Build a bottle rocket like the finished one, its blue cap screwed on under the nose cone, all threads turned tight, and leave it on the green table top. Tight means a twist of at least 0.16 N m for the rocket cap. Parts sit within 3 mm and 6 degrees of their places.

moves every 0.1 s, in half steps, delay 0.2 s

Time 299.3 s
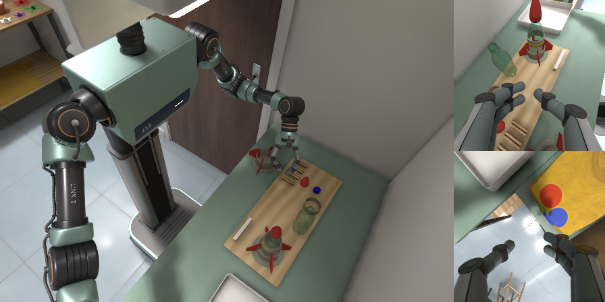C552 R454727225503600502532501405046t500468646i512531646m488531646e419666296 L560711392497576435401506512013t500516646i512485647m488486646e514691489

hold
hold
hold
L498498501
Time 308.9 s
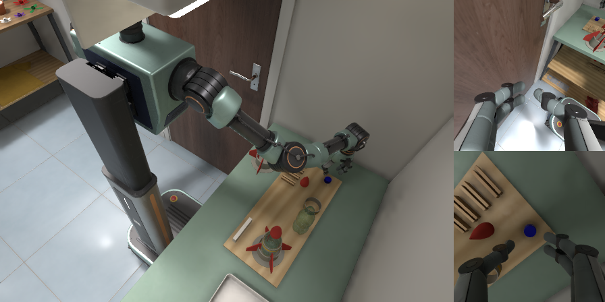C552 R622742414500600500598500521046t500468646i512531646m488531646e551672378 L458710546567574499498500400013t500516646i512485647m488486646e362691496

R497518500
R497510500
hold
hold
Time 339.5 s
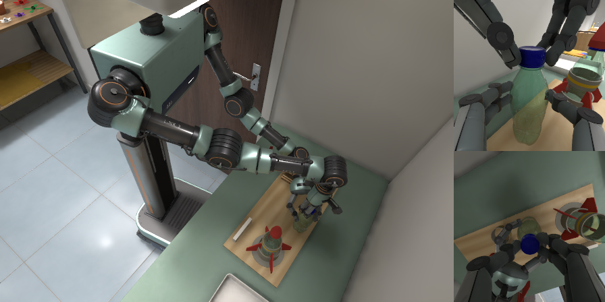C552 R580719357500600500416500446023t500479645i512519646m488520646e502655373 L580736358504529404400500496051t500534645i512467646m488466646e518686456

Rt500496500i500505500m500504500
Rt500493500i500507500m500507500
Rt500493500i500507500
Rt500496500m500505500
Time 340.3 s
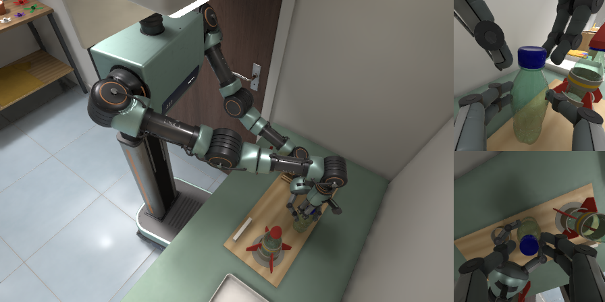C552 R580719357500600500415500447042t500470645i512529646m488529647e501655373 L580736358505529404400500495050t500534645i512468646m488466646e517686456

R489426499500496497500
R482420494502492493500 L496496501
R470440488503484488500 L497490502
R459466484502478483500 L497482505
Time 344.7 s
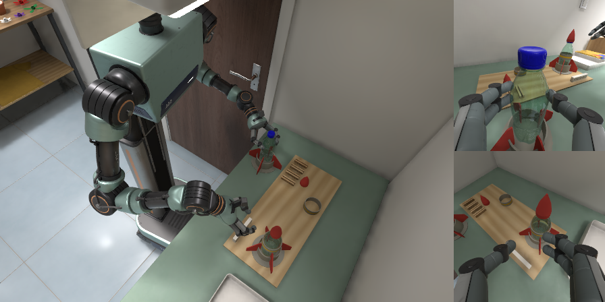C552 R524711343567574505508500400042t500470645i512529646m488529647e414698357 L553733440544527414411500455050t500534645i512468646m488466646e463692528

L498516501
hold
hold
hold
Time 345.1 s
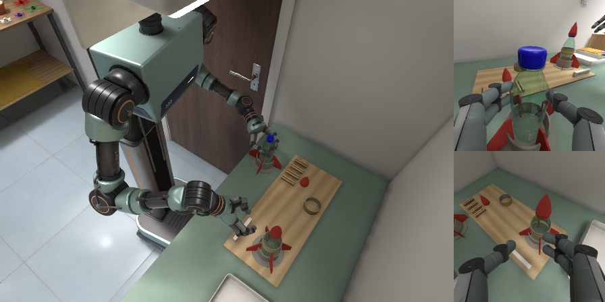C552 R524711343567574505508500400042t500470645i512529646m488529647e414698357 L553738440544527414411501455050t500534645i512468646m488466646e463693526

hold
hold
hold
hold
hold
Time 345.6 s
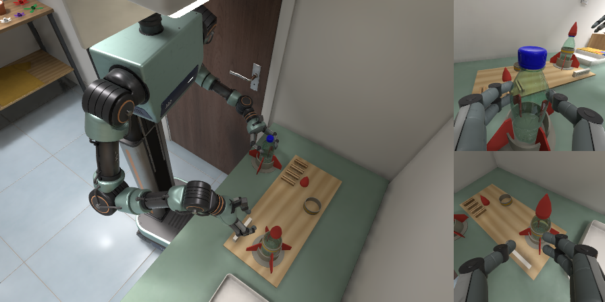C552 R524711343567574505508500400042t500470645i512529646m488529647e414698357 L553738440544528414411501455050t500534645i512468646m488466646e463693526

hold
hold
hold
hold
hold
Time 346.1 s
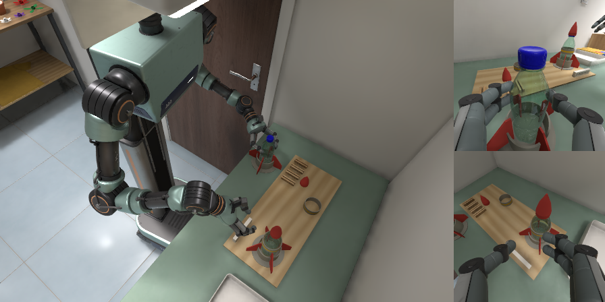C552 R524711343567574505508500400042t500470645i512529646m488529647e414698357 L553738440544528414411501455050t500534645i512468646m488466646e463693526

hold
hold
hold
hold
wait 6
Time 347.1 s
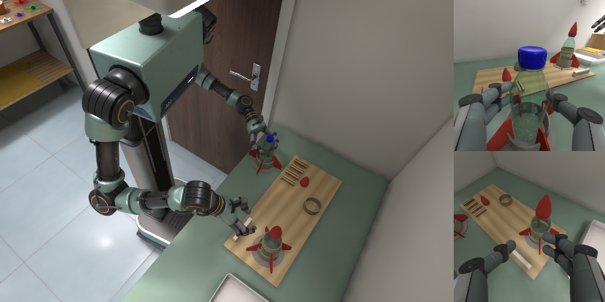C552 R524711343567574505508500400042t500470645i512529646m488529647e414698357 L553738440544528414411501455050t500534645i512468646m488466646e463693526

hold
hold
hold
hold
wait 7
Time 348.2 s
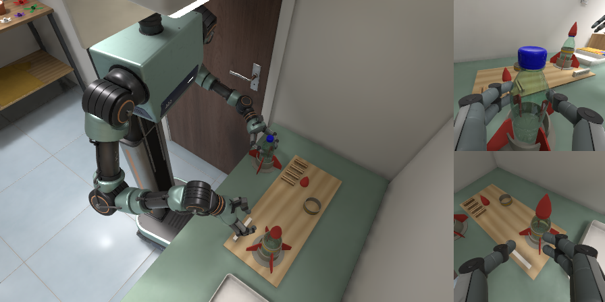C552 R524711343567574505508500400042t500470645i512529646m488529647e414698357 L553738440544528414411501455050t500534645i512468646m488466646e463693526

hold
hold
hold
hold
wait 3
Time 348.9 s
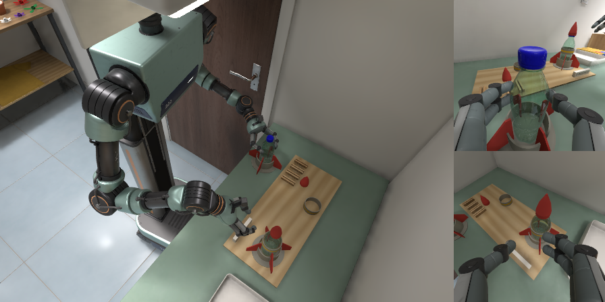C552 R524711343567574505508500400042t500470645i512529646m488529647e414698357 L553738440544528414411501455050t500534645i512468646m488466646e463693526

Lt500490499i500508499m500509499
Lt500498500i500502500m500502500
Lt500501500i500499500m500499500
Lt500502500i500498500m500497500
Lt500503500i500497500m500497500
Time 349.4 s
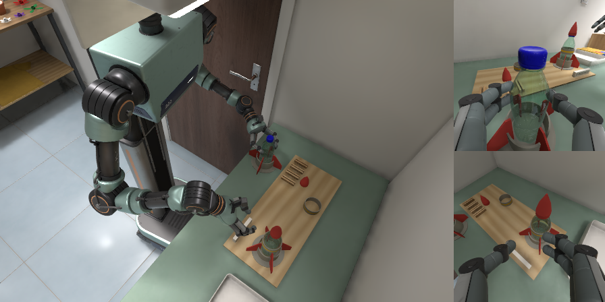C552 R524711343567574505508500400042t500470645i512529646m488529647e414698357 L553738440544528414411501455054t500537645i512466646m488465646e463693526

Lt500504500i500494500m500495500
Lt500510500i500488500m500491500
Lt500508500i500491500
Lt500505500m500495500
hold
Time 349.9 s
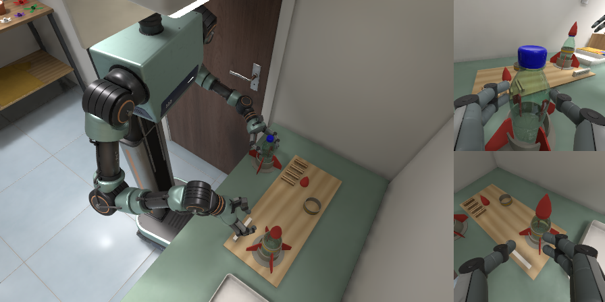C552 R524711343567574505508500400042t500470645i512529646m488529647e414698357 L553738440544528414411500455071t500545646i512456647m488457647e463693526

L497496505
L487486523
L481472538501500502500
L485452532505502503500
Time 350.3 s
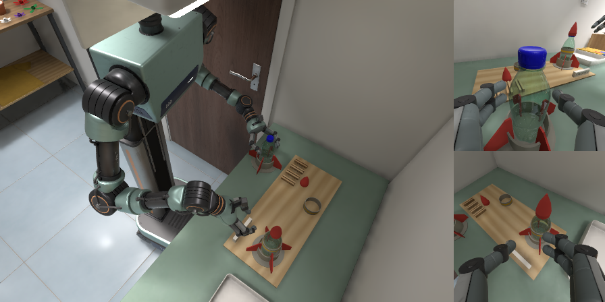C552 R524711343567574505508500400042t500470645i512529646m488529647e414698357 L552737442544528414411500455074t500546645i512455646m488455647e462692528

L497438510509504505500t500506500i500494500m500494500
L512442480511504507500t500507500i500493500m500493500
L524450460512504508500
L533458448513504507500
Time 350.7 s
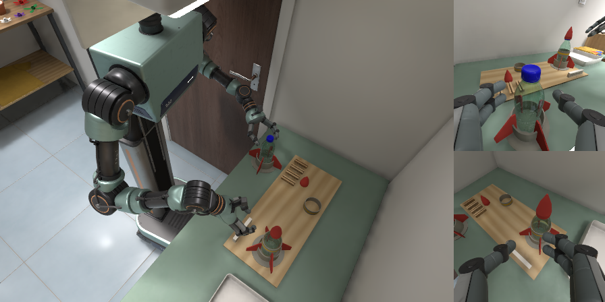C552 R524710344567574505508500400042t500470645i512529646m488529647e414698357 L552726444540534415410500457082t500550646i512451647m488452647e466686539

L547468437517504509500
L561478426520504512500m500499500
L569494420522504511500
L567512421520504509500
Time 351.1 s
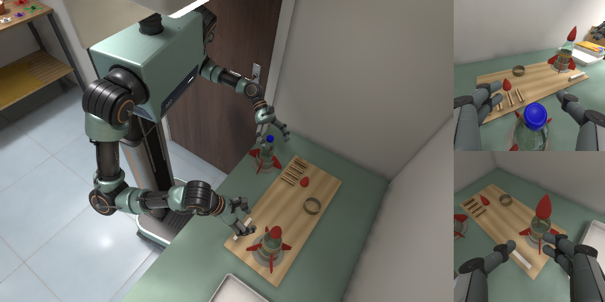C552 R524710344567574505508500400042t500470645i512529646m488529647e414698357 L561719431535546419408498460087t500553646i512449647m488449647e475697523

L566526419519504508500
L563532422519504508500
R497498502 L560538424518504506500
L557542427515504506500
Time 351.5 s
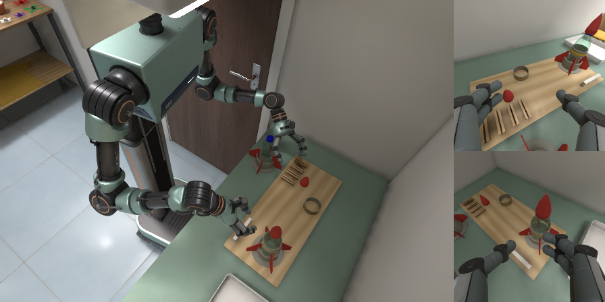C552 R524711343567574505508500400042t500470645i512529646m488529647e414698357 L576725414529560425407498462087t500553646i512448647m488448647e489703493

L554548424515502503500
L551548423515502503500
L550550422514502502500
L545546428514502502500
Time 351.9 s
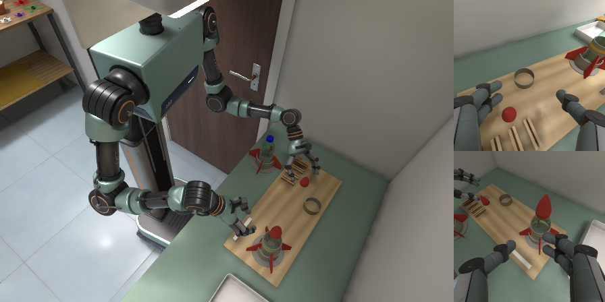C552 R524711343567574505508500400042t500470645i512529646m488529647e413698357 L588735398525568431407498464087t500553646i512448647m488448647e502699474

L535538441511500501500
L524526460508500501500
L509514483
hold
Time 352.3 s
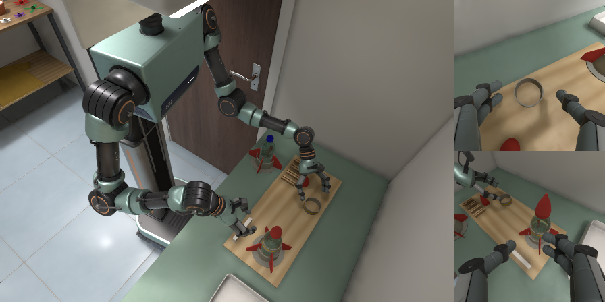C552 R524711343567574505508500400042t500470645i512529646m488529647e413698357 L596743385523574437406500466087t500553646i512448647m488448647e513691462

L498498504
hold
hold
hold
